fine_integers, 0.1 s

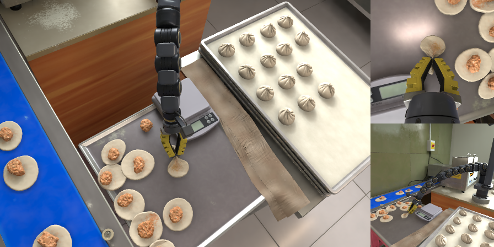R 344 611 26, 19 56 -80, 95 -33 0, 0. Camera 577 818 761, -36 -31 -88, -81 57 13
34390,61086,2586,-21823,-15546,-7221,0

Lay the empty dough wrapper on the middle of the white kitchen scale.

34360,60787,4686,-21805,-15550,-7216,0
